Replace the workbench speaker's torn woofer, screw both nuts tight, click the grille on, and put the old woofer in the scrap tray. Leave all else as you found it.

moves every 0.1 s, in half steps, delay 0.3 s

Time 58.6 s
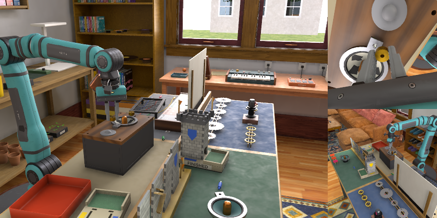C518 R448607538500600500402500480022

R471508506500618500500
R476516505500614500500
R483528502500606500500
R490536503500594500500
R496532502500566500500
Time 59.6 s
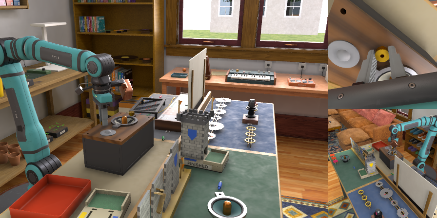C518 R440612540500600500454500589022

hold
R502504501
R502508501
R502512501
R503516500
R503518500
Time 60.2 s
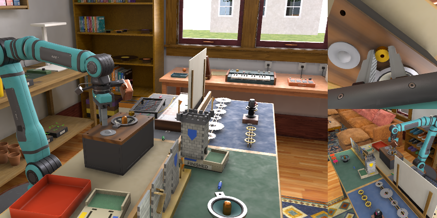C518 R440612540500600500455500590022

hold
R502502501
hold
hold
R503502500
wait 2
R503504500500500500511
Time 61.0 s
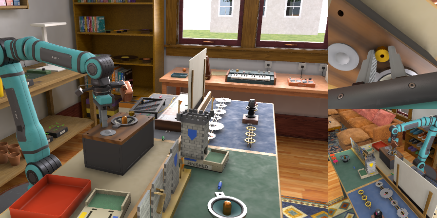C518 R440613540500600500455500589022

hold
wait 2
R503498500
R503480500
R502462501500502500500
R506454505500510500500
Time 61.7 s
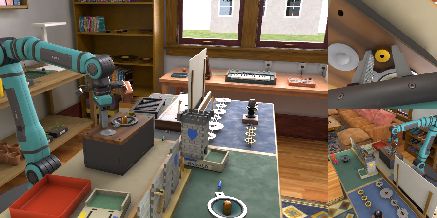C518 R440614540500600500455500589033

R510458510500524500500
R518470516500554500500
R523484522500584500500
R528492529500608500500
R532498534502620501500
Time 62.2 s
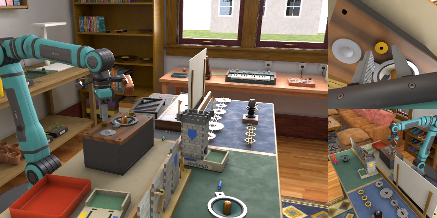C518 R440607541500600500462500592033

R534500535502626501500
R535502536500628500500
R537502538500630500500
R537502538500630500500
R537502538500630500500
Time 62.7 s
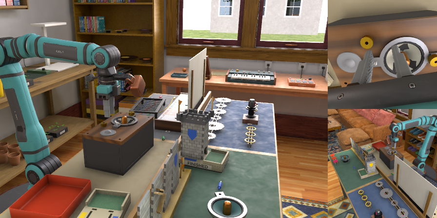C518 R446605547500600500533500595033

R537500538500630500500
R537500538500628500500
R535500536500628500500
R535502536500628500500
R535502536500630500500
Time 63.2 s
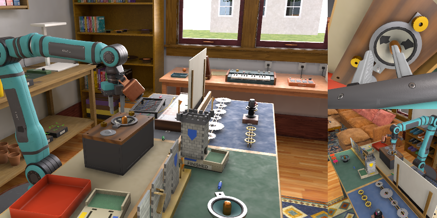C518 R452604554500600500593500536033

R537502538500630500500
R537502538500630500500
R537502538500628500500
R534502535502622501500
R530502530502604501500
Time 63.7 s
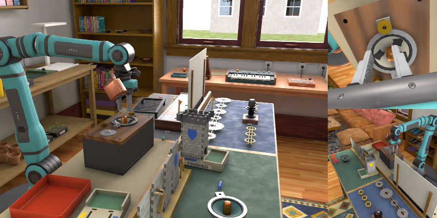C518 R459604561500600500588499452033

R523502522502580501500
R515502514500550500500
hold
hold
hold
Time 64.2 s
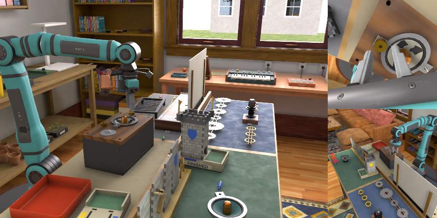C518 R464604567500600500534500406033

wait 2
R502520501
R502536501
R502546501502500501500
R503546500
R503532500
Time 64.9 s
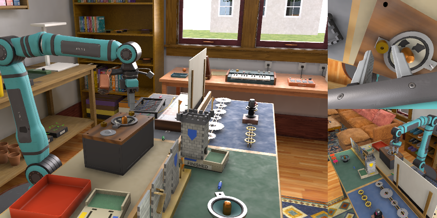C518 R465604567500600500527499404033

hold
hold
R502504501500500500479
hold
hold
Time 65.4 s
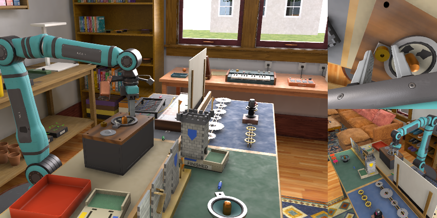C518 R465611567500600500527500404033

hold
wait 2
R503502500500454500500
R503502500500408500500
R503502500500366500500
R503502500500352500500
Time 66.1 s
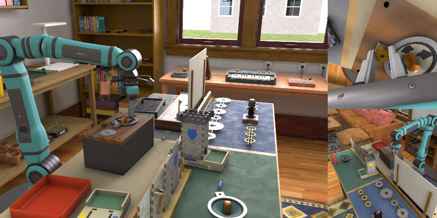C518 R465611567500600500527500404023

R503502500500346500500
R503502500500346500500
R503502500500344500500
R503502500500344500500
R503502500500344500500
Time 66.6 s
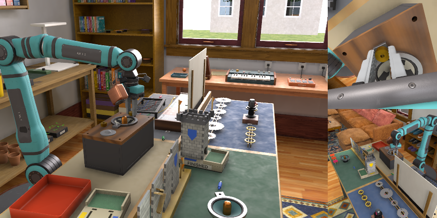C518 R465611567500600500587500450023

R503502500500344500500
R503502500500344500500
R503502500500344500500
R503502500500344500500
R503502500500344500500
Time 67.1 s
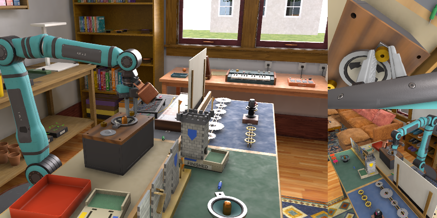C518 R465611567500600500587500550023

R503502500500344500500
R503502500500344500500
R503502500500344500500
R503502500500344500500
R503502500500344500500
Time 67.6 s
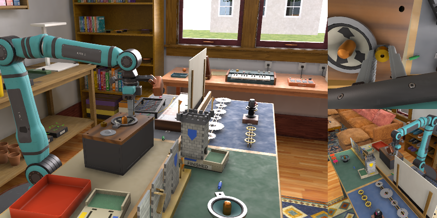C518 R465611567500600500500500600023

R503502500500344500500
R503502500500346500500
R503502500500346500500
R502502501500344500500
R502502501500344500500
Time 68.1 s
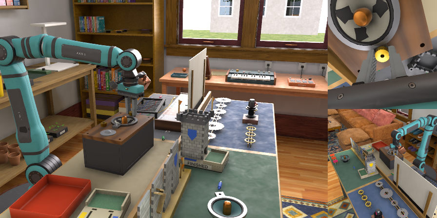C518 R465611567500600500413500550023

R502502501500344500500
R502502501500352500500
R502502501500390500500
hold
hold
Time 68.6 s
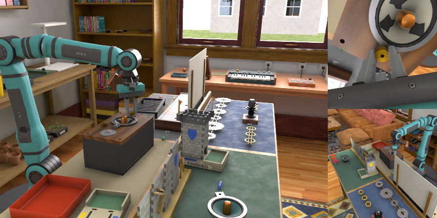C518 R465611567500600500413500450023

hold
hold
hold
R502502501500500500510
R502502501500500500508
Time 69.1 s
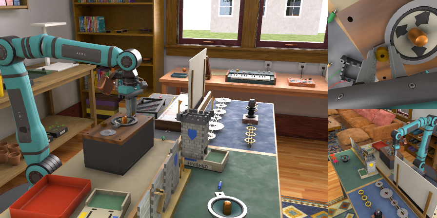C518 R465611567500600500447500415023

hold
R503504500
R503504500500508500500
R503504500500548500500
R503502500500592500500
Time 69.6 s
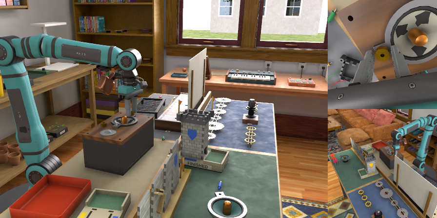C518 R465611567500600500447500415031

R503502500500630500500
R503502500500646500500
R503504500500654500500
R503504500500656500500
R503504500500656500500
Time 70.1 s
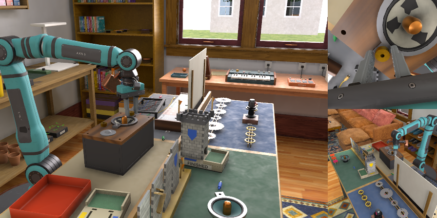C518 R465611567500600500414500448031

R500502500500656500500
R500502500501656498500
R500502500501656498500
R503502500501656498500
R503502500500656500500
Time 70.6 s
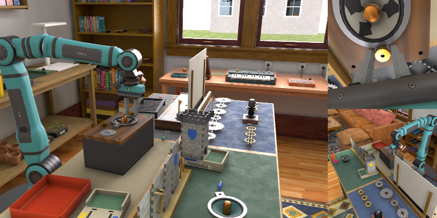C518 R465611567500600499412500548031

R503502500500656500500
R502502501500656500500
R502504501500654500500
R502504501500654500500
R503504500500656500500
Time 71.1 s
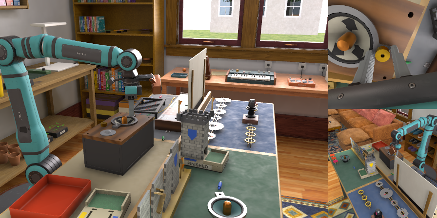C518 R465611567500600500498500600031

R503502500499656502500
R503502500499656502500
R502502501499656502500
R502502501499656502500
R502502501500656500500
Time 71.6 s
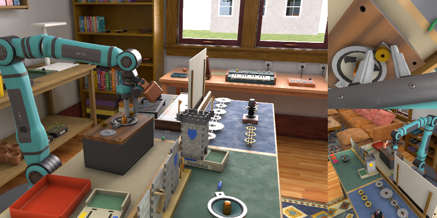C518 R465611567500600501585500552031

R503502500500656500500
R503504500500648500500
R503504500499608502500
R503504500499564502500
hold
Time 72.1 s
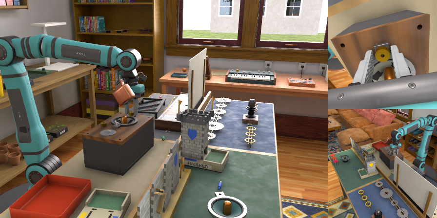C518 R465611567501600500588500452031

R503502500500508500481
hold
hold
hold
R502502501500492500500
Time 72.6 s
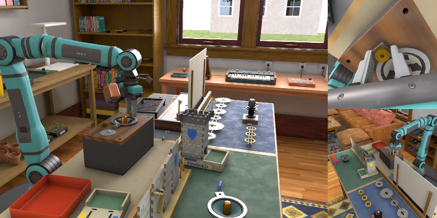C518 R465611567500600500564500423022

R502502501500454500500
R502502501500408500500
R503502500500372500500
R503502500500354500500
R503502500500348500500
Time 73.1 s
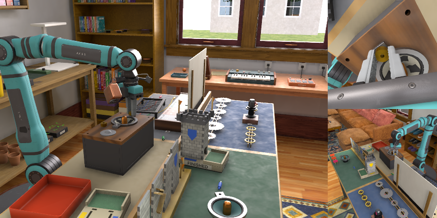C518 R465611567500600500572500431021

R503502500500344500500
R502502501500344500500
R502502501500344500500
R502502501500344500500
R502502501500344500500
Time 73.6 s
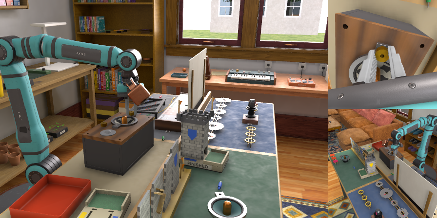C518 R465611567500600500598500521021

R502502501500344500500
R502502501500344500500
R503502500500344500500
R503502500500344500500
R503502500500344500500
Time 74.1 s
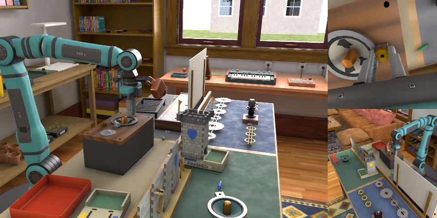C518 R465611567500600500531500595021

R503502500500344500500
R503502500500344500500
R503502500500344500500
R503502500500344500500
R503502500500344500500
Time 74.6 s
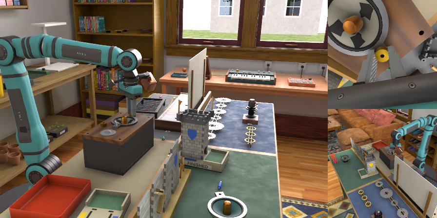C518 R465611567500600500433500574021

R503502500500346500500
R503502500500346500500
R503502500500344500500
R503502500500352500500
R503502500500390500500
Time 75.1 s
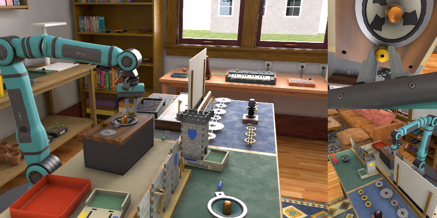C518 R465611567500600500402500479021

R503502500500436500500
hold
hold
hold
hold
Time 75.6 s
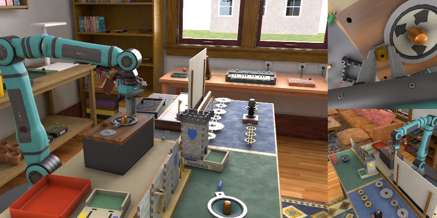C518 R465611567500600500445500416021

R503502500500500500510
hold
hold
hold
R502502501500508500500
R502502501500546500500
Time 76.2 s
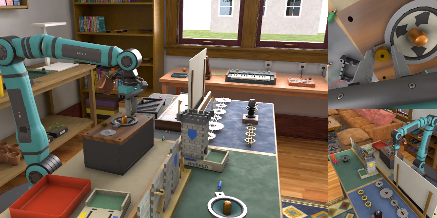C518 R465611567500600500447500415031

R502502501500592500500
R503504500500630500500
R503504500500648500500
R503504500500654500500
R503502500501654498500
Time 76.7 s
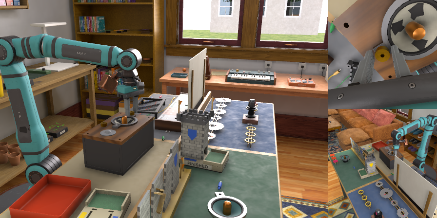C518 R465611567500600500426500433031

R503502500501654498500
R501502498501656498500
R500502500500656500500
R502502501500656500500
R502502501500656500500
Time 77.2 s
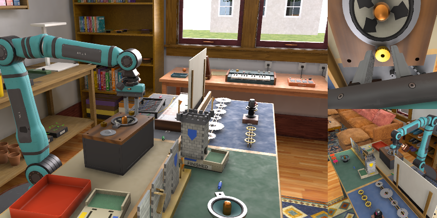C518 R465611567500600500404500528031

R503504500500656500500
R503504500500656500500
R503504500500656500500
R502502501500656500500
R502502501498656499500
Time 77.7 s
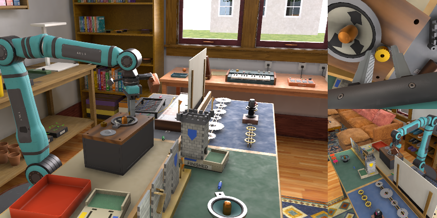C518 R465611567500600500477500597031

R502502501500656500500
R502502501499656502500
R503502500500656500500
R503502500499654502500
R503502500499654502500
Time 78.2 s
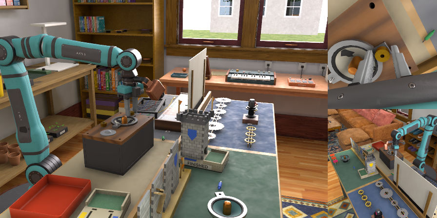C518 R465611567500600500573499569031

R502504501499656502500
R502504501500656500500
R502504501500648500500
R503502500500610500500
hold
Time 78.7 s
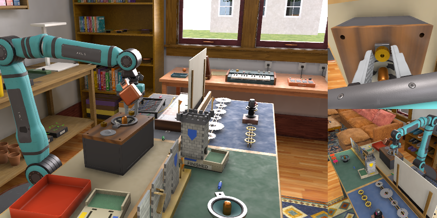C518 R465611567500600500596500472031

hold
R503502500502508501481
hold
hold
hold
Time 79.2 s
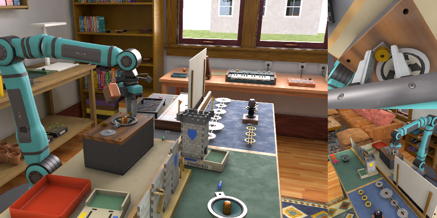C518 R465611567500600500564500423031

R503504500500492500500
R503502500500454500500
R503502500500408500500
R503502500500370500500
R503502500500352500500
R503502500500348500500
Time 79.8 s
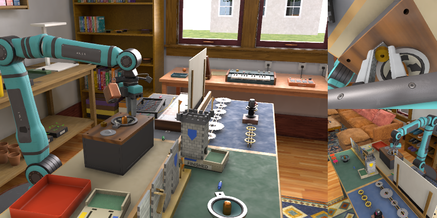C518 R465611567500600500568500427023

R503502500500346500500
R503502500500346500500
R503502500500344500500
R503502500500344500500
R503502500498344499500
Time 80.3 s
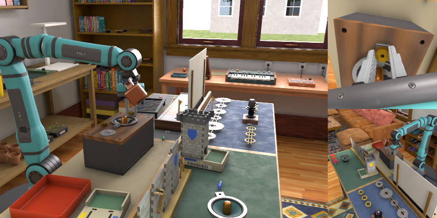C518 R465611567500600500599500511023

R503502500498344499500
R503502500500344500500
R503502500500344500500
R503502500500344500500
R503502500500344500500
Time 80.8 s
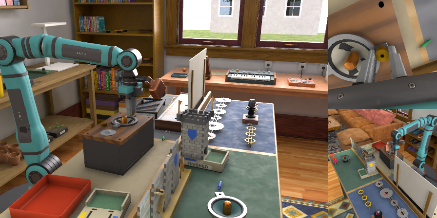C518 R465611567500600500541500591023

R503502500500344500500
R503502500500344500500
R503502500500344500500
R503502500500344500500
R503502500500344500500
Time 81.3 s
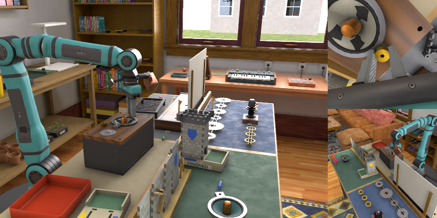C518 R465611567500600500441500581023

R502502501500344500500
R502502501500344500500
R502502501500344500500
R502502501500352500500
R502502501500392500500
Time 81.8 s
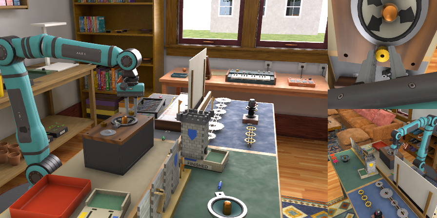C518 R465611567500600500401500489023

R502502501500436500500
hold
hold
hold
hold
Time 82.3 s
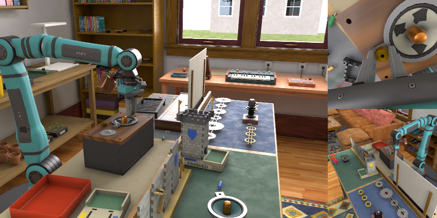C518 R465611567500600500444500417023

R502504501500502500510
R502504501500502500508
hold
R503502500
R503502500500508500500
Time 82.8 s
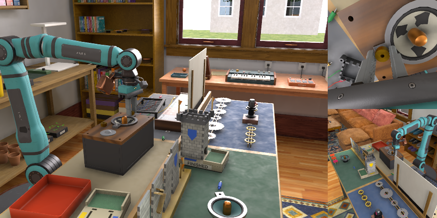C518 R465611567500600500447500415033

R503502500500546500500
R503502500500592500500
R503502500500628500500
R503502500500646500500
R503504500500654500500
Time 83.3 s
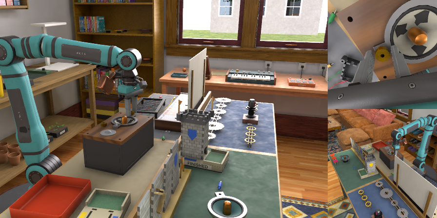C518 R465611567500600500442500418031

R503504500500656500500
R503504500501656498500
R500502500501656498500
R500502500501656498500
R500502500500656500500
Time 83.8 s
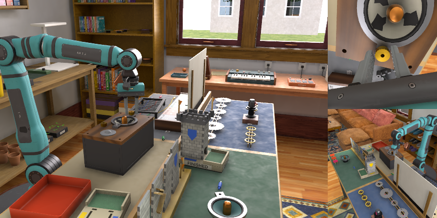C518 R465611567500600499400500497031

R503502500500656500500
R503502500500656500500
R503502500500656500500
R502504501500656500500
R502504501500656500500
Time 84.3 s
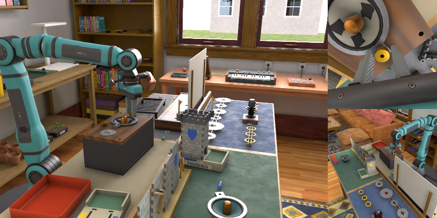C518 R465611567500600500448500585031

R502504501498656499500
R503502500498656499500
R503502500500654500500
R503502500500654500500
R503502500500656500500
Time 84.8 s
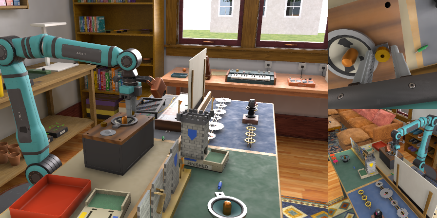C518 R465611567500600500548500588031

R502502501499656502500
R502502501499656502500
R502504501499656502500
R503504500500648500500
R503504500500610500500
